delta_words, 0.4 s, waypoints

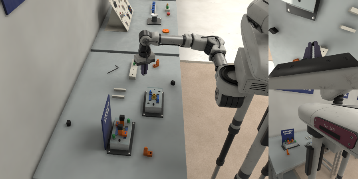R 59 861 1176, 0 100 1, -92 1 -39, 8. Base. Camera 952, 0 64 76, 100 0 0

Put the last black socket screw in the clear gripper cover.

R right 28 up 7 near 53 ccw 26 close 8 B500500500
